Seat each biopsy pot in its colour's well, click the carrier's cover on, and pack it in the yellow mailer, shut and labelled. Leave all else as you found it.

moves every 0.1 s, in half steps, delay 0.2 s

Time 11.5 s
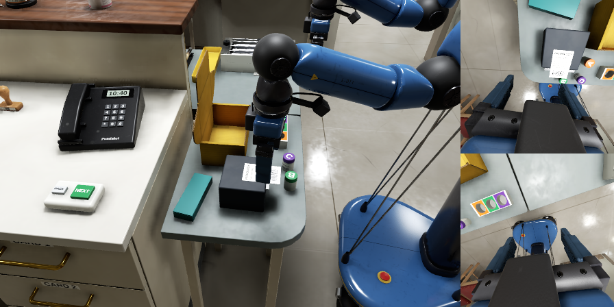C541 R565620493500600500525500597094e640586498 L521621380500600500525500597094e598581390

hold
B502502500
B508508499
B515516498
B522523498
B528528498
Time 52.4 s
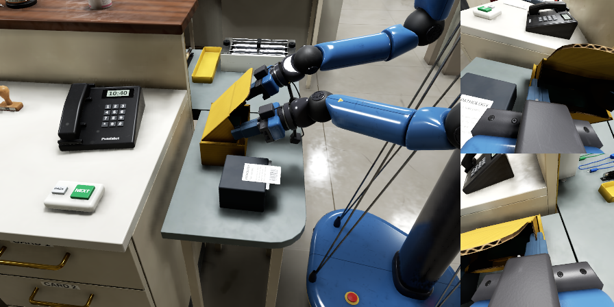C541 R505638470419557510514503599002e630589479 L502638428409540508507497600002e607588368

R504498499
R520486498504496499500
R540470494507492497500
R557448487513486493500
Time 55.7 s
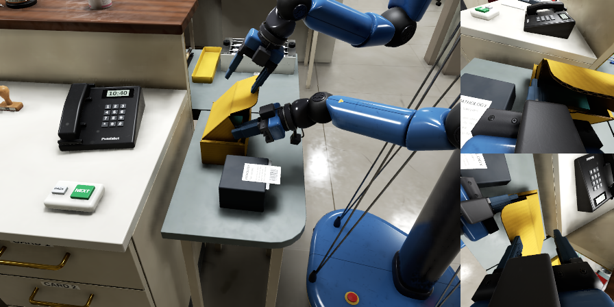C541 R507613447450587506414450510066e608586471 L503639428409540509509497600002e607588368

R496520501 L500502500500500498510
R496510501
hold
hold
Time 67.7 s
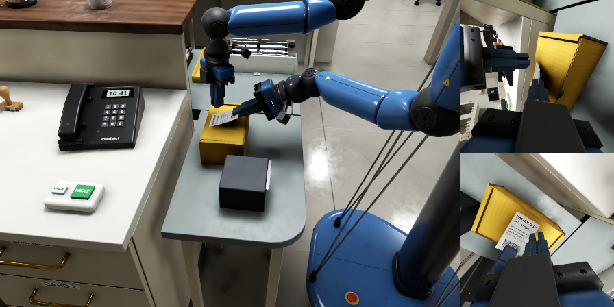C541 R490638456497600500438498578005e569565468 L504639450412547510547588494000e597589380

R499528494
R500516498 L502502500500500500510
R500508500498500502500
R500508500
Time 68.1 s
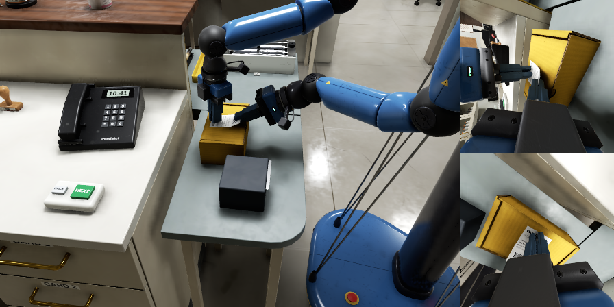C541 R489645451497600501438498579005e566562466 L504642450412547510547588495000e597589380

hold
hold
hold
L500498500
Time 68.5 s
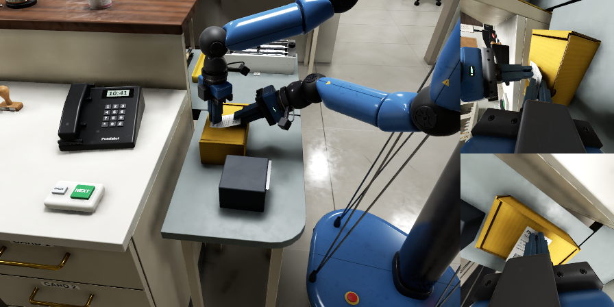C541 R489645451497600501438497579005e566562466 L504642450412547510547588495010e597589380

L514494499
L532490496
L542486488
L546482477
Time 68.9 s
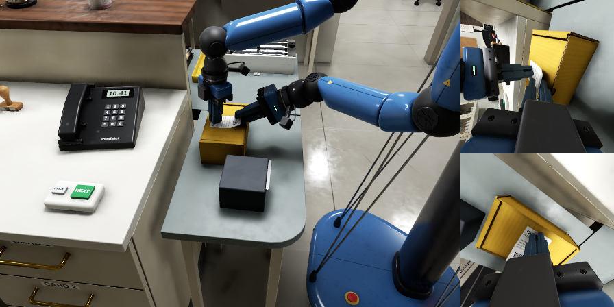C541 R489645451497600501438498579005e566562466 L507641449412547510547588495010e599589378

L548472454
R500506500 L546462432500500500540
R502500500 L531452419500500500540
R508494498 L516444413500500500540
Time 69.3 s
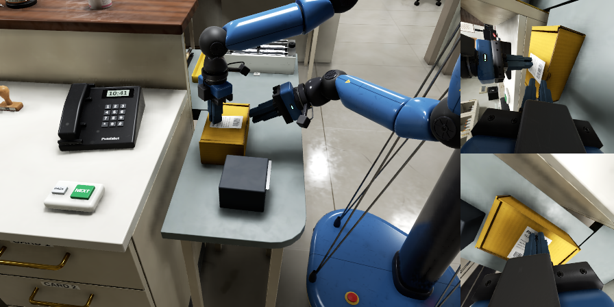C541 R489645451497600500438498579005e566562466 L516636444412547510547588495010e603589369

R526492497 L508448425500500502540
R542496496 L505460444500498502540
R536506499 L504474467500498500540
R518514500 L502484481498500500540
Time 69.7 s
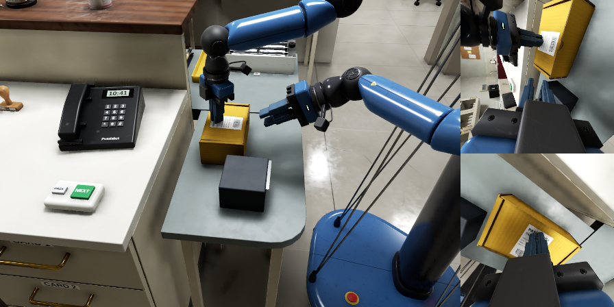C541 R493644451497600501438497579005e573569467 L521625425413547511547588495032e615584351

R506512501 L500494492498500502540
L497500496500500500540
R504498499 L498502498500500500540
R512490500 L498500500500500500540
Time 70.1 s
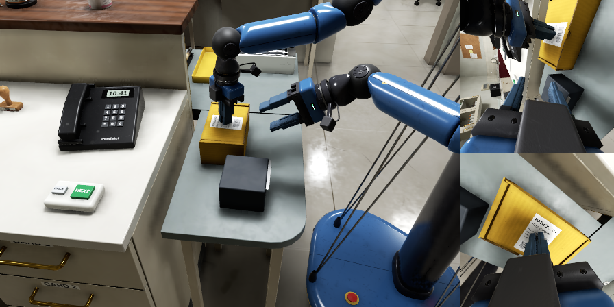C541 R497645451496600500438497579005e575570467 L522621421412547510547588494050e617583349

R528490497 L500500502500500500535
R542500496
R534508497
R516512497
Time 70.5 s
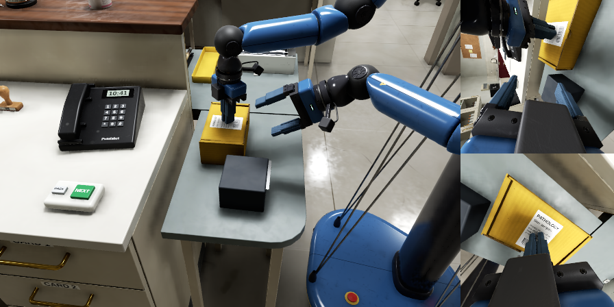C541 R501644450496600500438497579005e582575468 L522622421412547510547588494093e617583350

R504510497
R500506500
hold
hold
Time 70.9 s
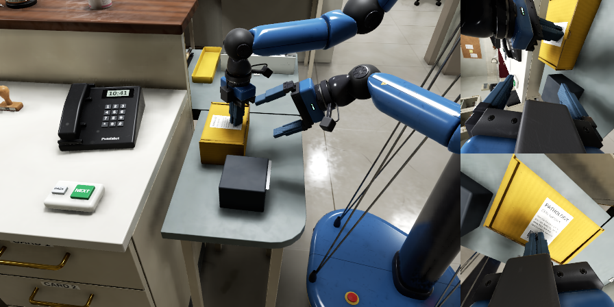C541 R504645450496600501438497579005e584576468 L522622421412547510547588494094e617583350

R501482504501500504540
R502458512504500511540
R513440534507500517540
R526436558508500519540
